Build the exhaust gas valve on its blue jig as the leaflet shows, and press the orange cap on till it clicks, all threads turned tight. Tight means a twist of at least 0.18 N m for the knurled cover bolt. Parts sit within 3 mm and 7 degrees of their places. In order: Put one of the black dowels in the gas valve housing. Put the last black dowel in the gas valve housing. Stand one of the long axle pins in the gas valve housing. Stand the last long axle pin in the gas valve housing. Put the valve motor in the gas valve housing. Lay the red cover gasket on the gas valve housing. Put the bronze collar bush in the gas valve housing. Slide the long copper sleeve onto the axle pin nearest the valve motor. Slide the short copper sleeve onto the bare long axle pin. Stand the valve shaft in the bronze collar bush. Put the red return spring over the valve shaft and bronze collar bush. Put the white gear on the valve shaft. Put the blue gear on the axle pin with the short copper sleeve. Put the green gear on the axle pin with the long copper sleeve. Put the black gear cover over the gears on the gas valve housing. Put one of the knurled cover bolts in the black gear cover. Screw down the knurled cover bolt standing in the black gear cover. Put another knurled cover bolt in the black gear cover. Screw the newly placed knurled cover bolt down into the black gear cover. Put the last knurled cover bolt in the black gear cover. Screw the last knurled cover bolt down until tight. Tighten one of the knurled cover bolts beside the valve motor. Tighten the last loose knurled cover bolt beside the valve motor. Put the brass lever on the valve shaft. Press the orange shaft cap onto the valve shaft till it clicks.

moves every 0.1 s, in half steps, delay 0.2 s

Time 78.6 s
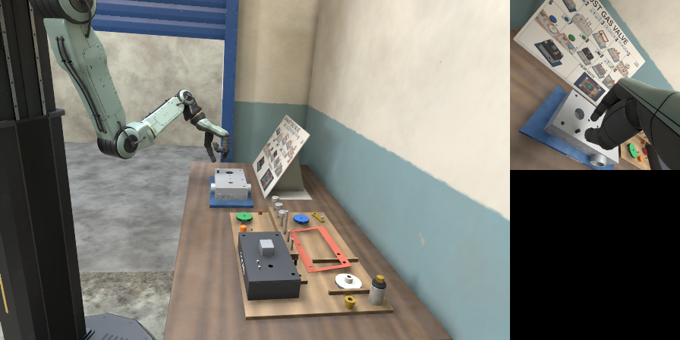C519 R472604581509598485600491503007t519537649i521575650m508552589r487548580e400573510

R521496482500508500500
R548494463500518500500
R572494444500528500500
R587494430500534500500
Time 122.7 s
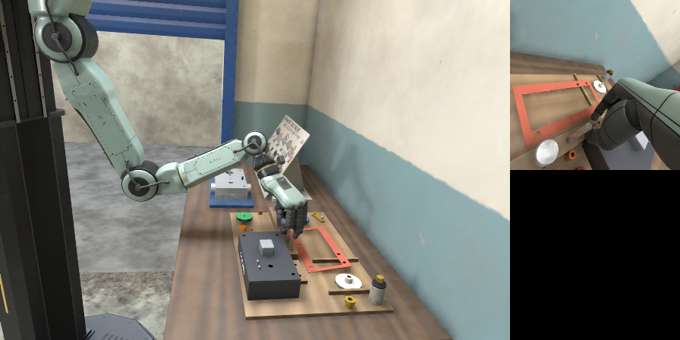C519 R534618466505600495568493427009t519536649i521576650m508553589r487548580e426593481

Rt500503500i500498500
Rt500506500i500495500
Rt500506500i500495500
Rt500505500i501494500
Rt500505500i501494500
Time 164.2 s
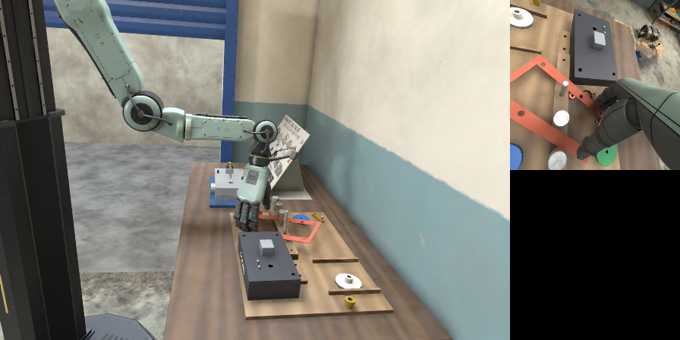C519 R513620491518592534458539418087t520508652i527614651m505615650r484616646e428543485

Rr500499500
Rr500499500
Rr500499500
R503500504r500499500
R504500505r500499500
R504500505501498498500r500499500
R504500505r500498500
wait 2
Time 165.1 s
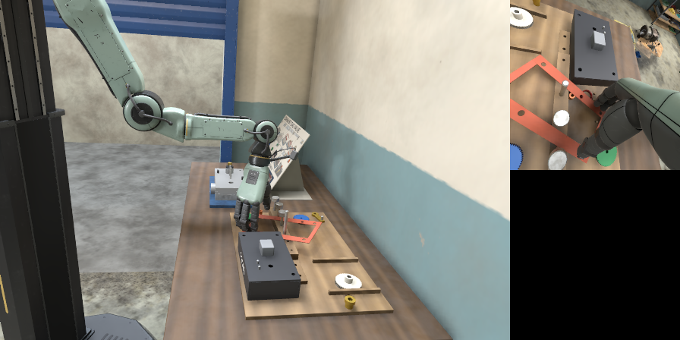C519 R514620491518592534459539418088t519508652i526614651m505615650r484614646e429543485

Rr500498500
hold
Rr499500500
Rr499501500
R503500504503500499500
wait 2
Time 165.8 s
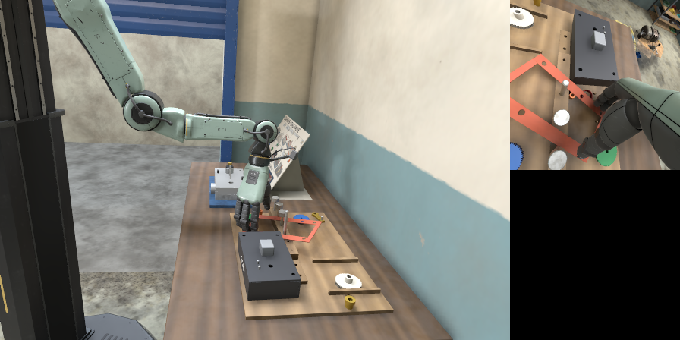C519 R514620491518592534459539417088t519508652i526615651m505615650r484612646e429543485

hold
hold
R503492499t500499500i500495501
R500480496t500491499i501501500m500505500r500506500
R496470491t500482496i501509498m500511499r500512499
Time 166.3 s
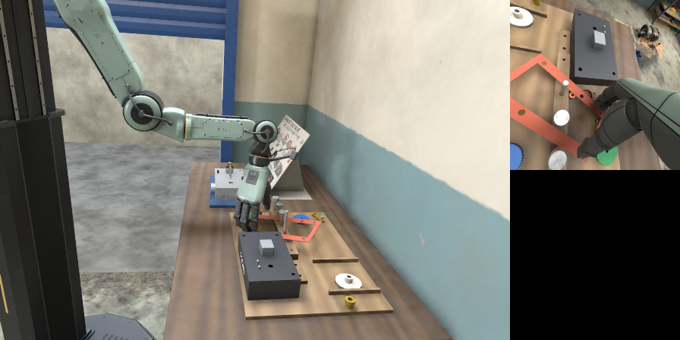C519 R514620491518592535458539418088t519508652i526615651m505615650r483612646e429543485

R493464487t500479495i501513497m500512499r500515498
R492464486
R493468487
R496482491t500498499m500501499
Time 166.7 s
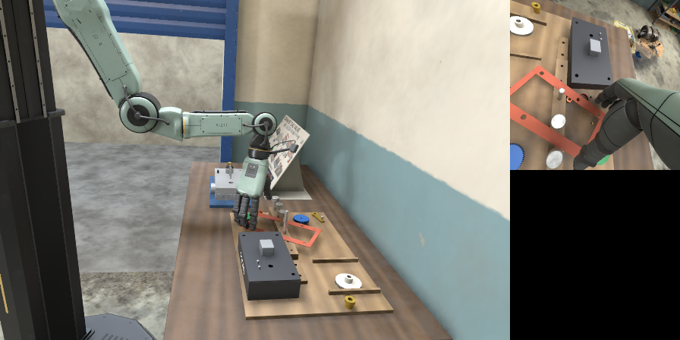C519 R513613489518592535459540418115t519489648i527626649m505626649r483626644e426544484

hold
hold
hold
hold
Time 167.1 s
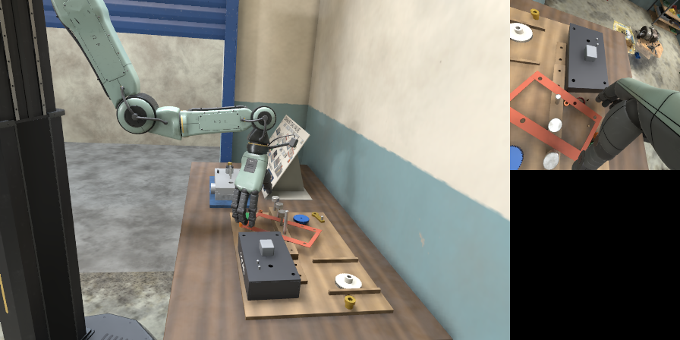C519 R512610488518592535459540418115t519485646i528628648m505628648r483629644e425545483

Rr500498501
Rt500501500i501499500m501500500r500474502
Rt500501501i503498501m502499501r501437484
Rt500502501m502498501r502429454
Rm502498501r503453439
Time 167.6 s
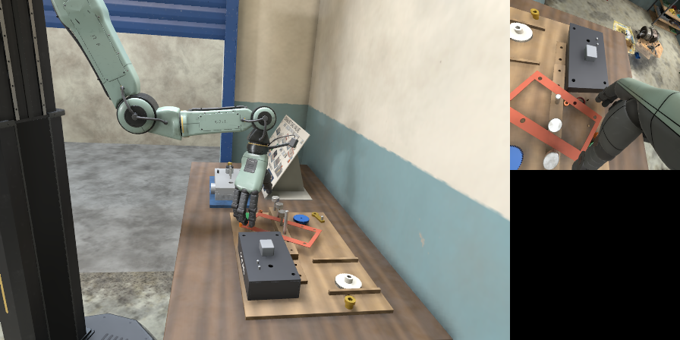C519 R512610488518592535459540418115t519485647i528627648m506628648r483610646e425545483

Rr502484456
Rr501498481
Rr500500494
R500496500500498500500t500506501i500498500m500498500
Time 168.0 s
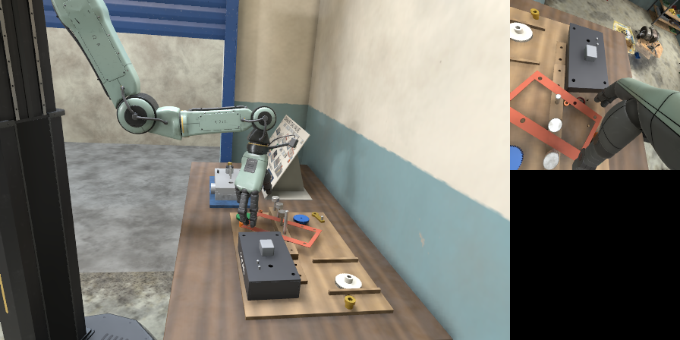C519 R512610488518592535459540418115t519487647i530626649m508626650r486548583e425545483

R504482500497492501500t500510501i500495501m500494500
R507466499495482502500t500511501i500492501m500491501
R515462502492468502500t500511500i500491500m500490500
R520468502489456503500t500510500i500490500m500489500
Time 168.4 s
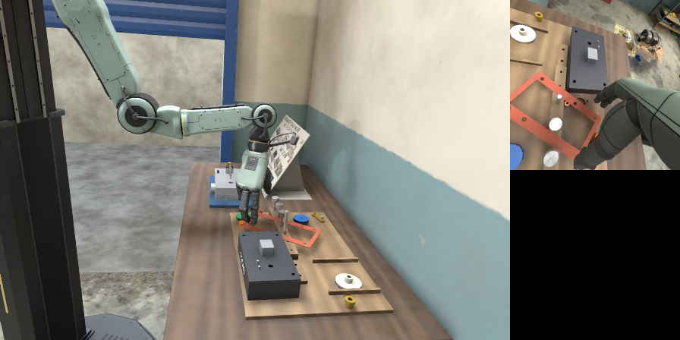C519 R512607488516592535463538416107t520495649i530622650m508622650r486548580e426545484

R522476501487448502500t500511500i500490500m500489500
R522480501487446502500t500510500i500490500m500489500
R522482501487446499500t500511500i500490500m500490500
R522484501488446498500t500511500i500490500m500490500
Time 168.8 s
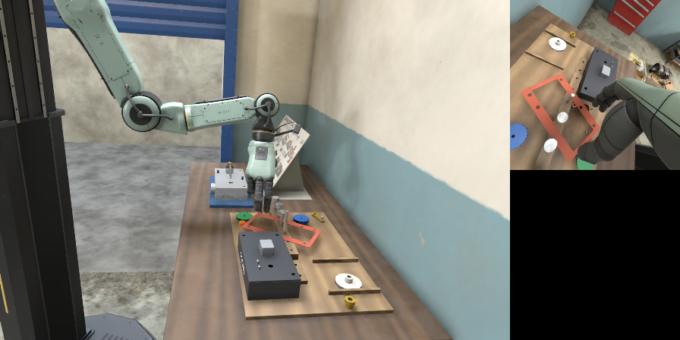C519 R516601488502595530493530405080t520509649i530608650m508607650r486548580e428544485

R521486503487444495500t500510500i500490500m500490500
R520486502487444495500t500508500i500489500m500489500
R520488502488446493500t500508500i500489500m500489500
R519490504489446491500t500503500i500493500m500498500
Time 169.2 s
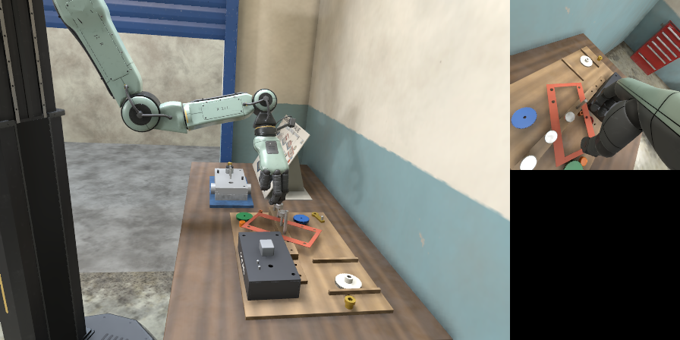C519 R521598488493598519534520408054t520522649i530595650m508594650r486548580e427544486

R519496504489446491500t500503499i500498499m500498499
R518500501490446490500t500499500i500499500m500498500
R518508501492446489500t500502500i500497500m500495500
R516520500493448487500t500503500
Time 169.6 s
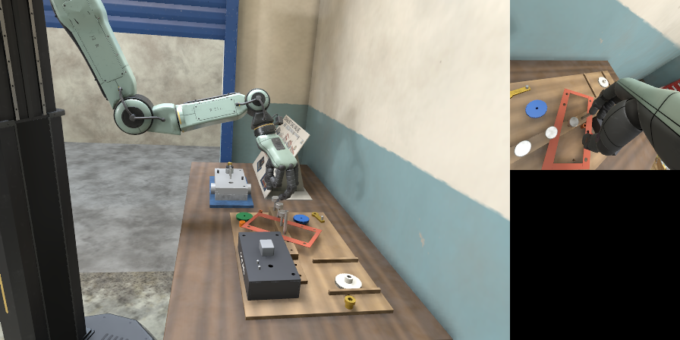C519 R525596488492599507570510429041t520527648i530586650m508588649r486548580e422546485

R513536498495458488500t500506499m500498499r500501499
R509548500498468492500t499500500m500499500r500501500
R506548501498480495500t500501500i500499500m500499500
R503542499500492496500t500505499i500496499m500497499r500500498
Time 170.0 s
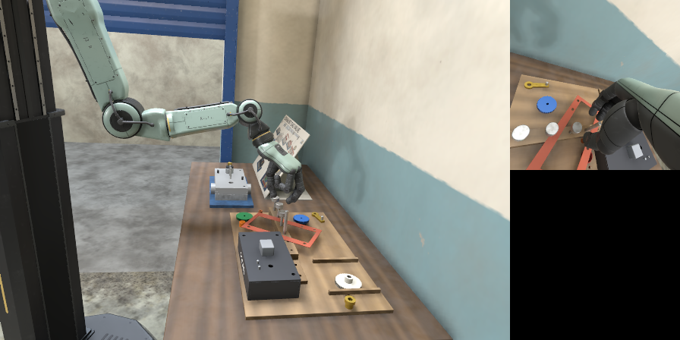C519 R529601487498600500591501458033t520531648i530583650m508583649r486549579e416548483

R500526500t500501500i500499500m500499500r500499500
Rt500498501m500501501
R498500499i500502501
hold
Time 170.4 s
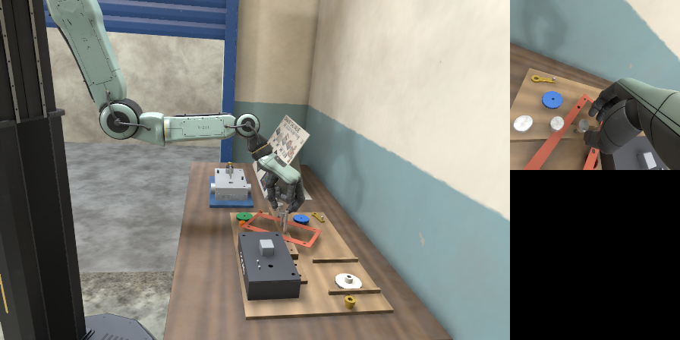C519 R529609487501600500593499464030t520532648i530581650m508582649r486548579e414549482

R501502503
R504514509
R507524516
R507524513
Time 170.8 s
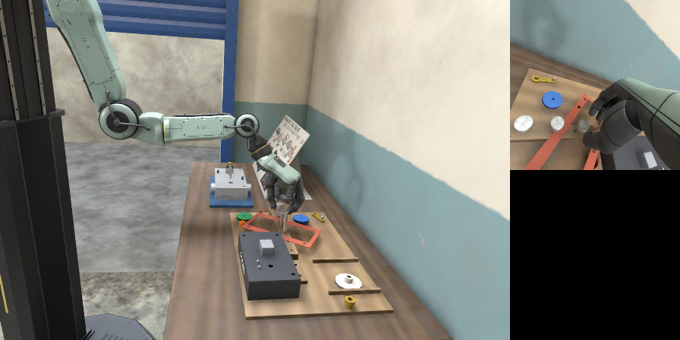C519 R529609488501600500593499464034t519529649i530583650m508583650r486548579e414549482

R502518505
hold
R498502499502498501500
hold
